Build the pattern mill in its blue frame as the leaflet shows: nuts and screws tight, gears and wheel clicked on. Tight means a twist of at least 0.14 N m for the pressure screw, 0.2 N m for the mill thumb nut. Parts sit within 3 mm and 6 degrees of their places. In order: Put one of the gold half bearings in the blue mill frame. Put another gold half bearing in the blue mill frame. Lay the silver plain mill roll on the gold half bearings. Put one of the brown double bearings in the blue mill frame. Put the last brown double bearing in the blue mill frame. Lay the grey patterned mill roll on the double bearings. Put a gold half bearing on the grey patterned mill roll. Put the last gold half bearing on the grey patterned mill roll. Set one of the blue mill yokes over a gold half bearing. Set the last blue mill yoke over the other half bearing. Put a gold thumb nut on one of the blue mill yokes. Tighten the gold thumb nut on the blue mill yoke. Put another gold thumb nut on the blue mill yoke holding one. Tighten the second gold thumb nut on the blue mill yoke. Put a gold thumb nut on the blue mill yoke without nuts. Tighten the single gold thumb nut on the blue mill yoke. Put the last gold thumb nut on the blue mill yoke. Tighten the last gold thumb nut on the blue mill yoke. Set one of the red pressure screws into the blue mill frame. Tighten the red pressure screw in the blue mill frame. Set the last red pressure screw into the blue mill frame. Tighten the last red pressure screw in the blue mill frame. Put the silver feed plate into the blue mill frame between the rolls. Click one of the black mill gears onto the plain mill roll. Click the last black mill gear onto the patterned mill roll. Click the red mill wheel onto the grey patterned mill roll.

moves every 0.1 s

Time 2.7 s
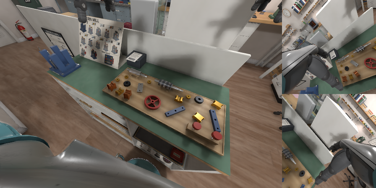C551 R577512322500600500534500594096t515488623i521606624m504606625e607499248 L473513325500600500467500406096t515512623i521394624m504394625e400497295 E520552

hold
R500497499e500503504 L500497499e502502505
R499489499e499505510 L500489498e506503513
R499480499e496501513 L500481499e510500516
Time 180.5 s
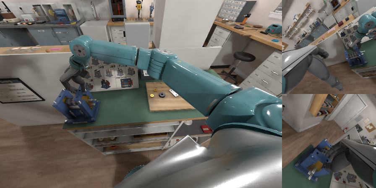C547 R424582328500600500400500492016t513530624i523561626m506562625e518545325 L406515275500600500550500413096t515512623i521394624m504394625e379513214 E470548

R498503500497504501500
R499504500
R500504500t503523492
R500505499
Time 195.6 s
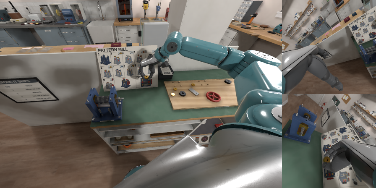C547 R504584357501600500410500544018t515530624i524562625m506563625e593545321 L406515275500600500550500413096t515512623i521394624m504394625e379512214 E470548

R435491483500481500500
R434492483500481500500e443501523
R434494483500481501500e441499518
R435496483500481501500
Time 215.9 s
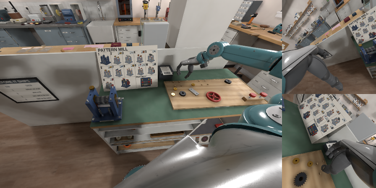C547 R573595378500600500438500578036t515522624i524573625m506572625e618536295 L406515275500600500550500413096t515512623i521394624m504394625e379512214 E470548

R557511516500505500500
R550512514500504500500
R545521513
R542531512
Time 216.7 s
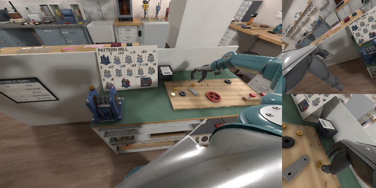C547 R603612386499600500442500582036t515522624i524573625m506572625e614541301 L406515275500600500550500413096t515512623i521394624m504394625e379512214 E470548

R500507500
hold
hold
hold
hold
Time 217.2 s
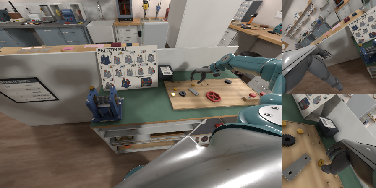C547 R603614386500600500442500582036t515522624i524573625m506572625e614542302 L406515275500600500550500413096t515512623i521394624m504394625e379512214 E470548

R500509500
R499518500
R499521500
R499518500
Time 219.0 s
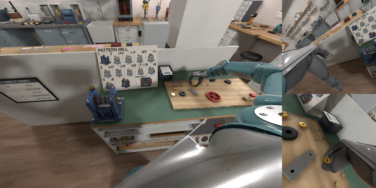C547 R603624386500600500442500582021t515527624i524563626m506563626e611545304 L406515275500600500550500413096t515512623i521394624m504394625e379512214 E470548

Rt500503499i499498499m500497498
Rt501512497i499496498m500494497
Rt502516496i499495498m500493498
hold
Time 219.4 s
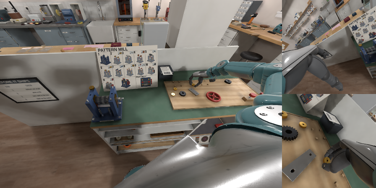C547 R603624386501600500442500582019t515528624i524561625m507562625e611545304 L406515275500600500550500413096t515512623i521394624m504394625e379512214 E470548

hold
Rt501513497m499492497
hold
hold
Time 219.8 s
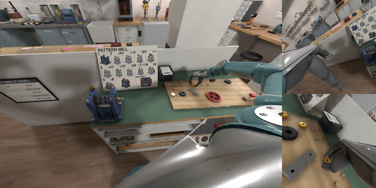C547 R603624386501600500442500582019t515528624i524561625m506562625e611545304 L406515275500600500550500413096t515512623i521394624m504394625e379512214 E470548

R500490500
R499477500
R495459499
R488448495
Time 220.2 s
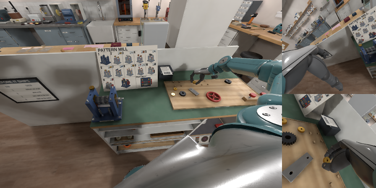C548 R602615386501600500442500582019t515528624i524561625m506562625e614542301 L406515275500600500550500413096t515512623i521394624m504394625e379512214 E470548

R472450488500497500500t501514496i498494498
R455461481499493500500t501516496i498493498m500492497
R442474477499489501500t501518494i498492497m500491496
R437484475500487501500t501519494i499491497m500490496
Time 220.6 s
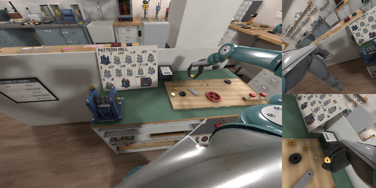C547 R586598379501600500435501576019t515529624i523561625m506562625e618536294 L406515275500600500550500413096t515512623i521394624m504394625e379512214 E470548

R436489474500486501500
R436490474499486500500t501518494
R435490474499487501500
R435490474500487501500
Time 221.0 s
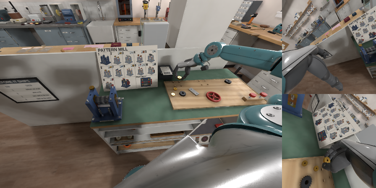C547 R559593368501600500422501562018t515529624i524561625m507562626e617536296 L406515275500600500550500413096t515512623i521394624m504394625e379512214 E470548

R436489474500486501500
R436489474499486500500
R436489474499487500500
R436489474500487501500t501515495i498493498m499491496e475510530
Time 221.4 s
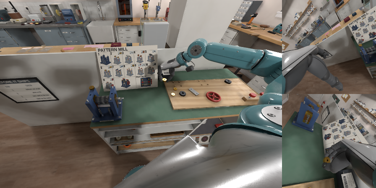C547 R532589357501600500411501546018t515529624i524561625m507562626e611540305 L406515275500600500550500413096t515512623i521394624m504394625e379512214 E470548

R436489474500486501500t500512497i499495499m499493497
R436489474500486500500
R436490473500486500500
R436489473500487501500
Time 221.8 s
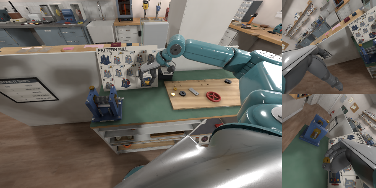C547 R505584346501600500404501527019t515528624i524561625m506562625e596544319 L406515275500600500550500413096t515512623i521394624m504394625e379512214 E470548

R436489474500487501500e448505529
R436491474500487501500e443501526
R435493474500486501500t501514496
R436496474500486500500t501516496i498493498m500492497
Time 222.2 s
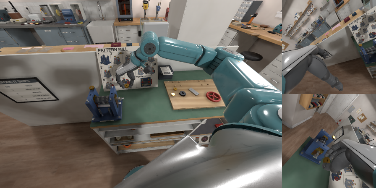C547 R478580335500600500400500508019t515528624i524561625m506562625e572546330 L406515275500600500550500413096t515512623i521394624m504394625e379512214 E470548

R438497475500487500500t501517495i498493497m500491496
R443498476500489501500t502519494i498492497m500490496
R455500481500491501500
R466500486500494501500e467496499
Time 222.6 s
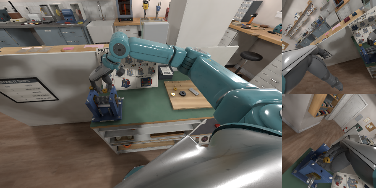C547 R455580325501600500400501491018t515529624i524561625m507562625e548547332 L406515275500600500550500413096t515512623i521394624m504394625e379512214 E470548

R468500487500496501500e468496497
R464500486
R466502486
R473503489
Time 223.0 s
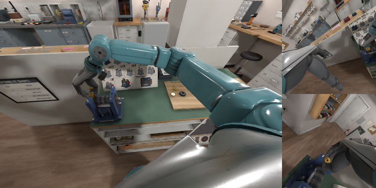C547 R440580320501600500401500488018t515529624i524561625m507562626e534546330 L406515275500600500550500413096t515512623i521394624m504394625e379512214 E470548

R483503493
R490504496
hold
hold
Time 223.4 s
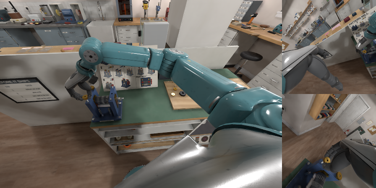C547 R435582317500600500401500488018t515529624i524561625m507562626e529546329 L406515275500600500550500413096t515512623i521394624m504394625e379512214 E470548

R500500500
hold
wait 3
R500501500502500501500
R500503499504500503500
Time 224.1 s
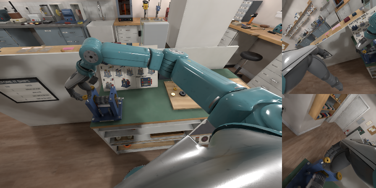C547 R435582317499600501401499488018t515529624i524561625m507562626e529546329 L406515275500600500550500413096t515512623i521394624m504394625e379512214 E470548

R501504498505500504500
R501505498
R500505499
R500505500
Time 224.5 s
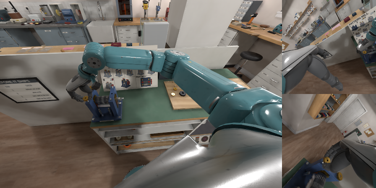C547 R435584317496600505401497488018t515529624i524561625m507562626e531548329 L406515275500600500550500413096t515512623i521394624m504394625e379512214 E470548

R500504500
R500504500
R500505500
R500505500
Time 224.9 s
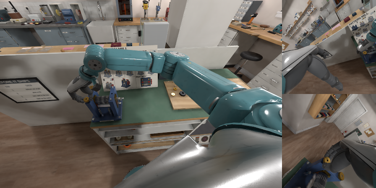C547 R435586317496600505401497488018t515529624i524561625m507562626e531549329 L406515275500600500550500413096t515512623i521394624m504394625e379512214 E470548

R499504500
R500500500
hold
hold
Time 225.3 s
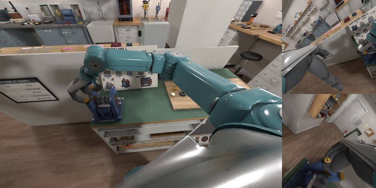C547 R435586317496600505401497488018t515529624i524561625m507562626e531549329 L406515275500600500550500413096t515512623i521394624m504394625e379512214 E470548

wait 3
R499500500t501512497i499495499m499493498
Rt500503500i500499500m500498500
Rt500499500i500501500m500501500
Rt500499500i500501500m500502500
Rt500499499i500502499m500502499
Rt500499500i500503500m500503500
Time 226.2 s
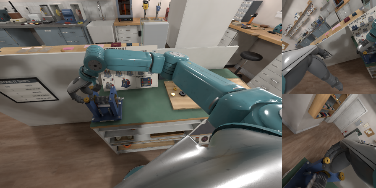C547 R435586317496600505401497488023t514526624i524563625m506564626e531549329 L406515275500600500550500413096t515512623i521394624m504394625e379512214 E470548

Rt500497500i500506500m500506500
Rt501496500m500504500
Rt501498500
Rt501501500
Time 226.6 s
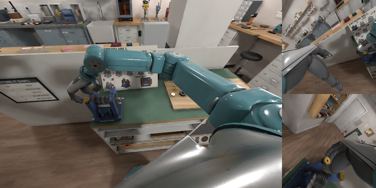C547 R435586317496600505401497488031t515523624i524568625m506569626e531549329 L406515275500600500550500413096t515512623i521394624m504394625e379512214 E470548

R498500497i500501500
R492500488499500499500
R494500481
R512500483499500499500t500502500
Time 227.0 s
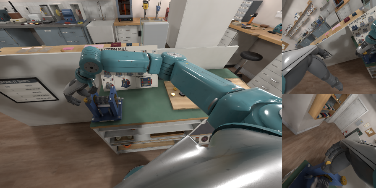C547 R433586313497600504401497488031t515523624i524569625m506569626e528549328 L406515275500600500550500413096t515512623i521394624m504394625e379512214 E470548

R526501496499500499500
R516500515
R500500530498500499500
R495500539m499497499
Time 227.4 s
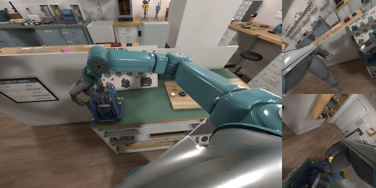C547 R438586316497600503401498487033t515525624i524569625m508576627e533550330 L406514275500600500550500413096t515512623i521394624m504394625e379512214 E470548

R495501536499500498500m498492498
R484501517
R474500491499500499500i499496500m500499500
R481500467m500501500e482496494
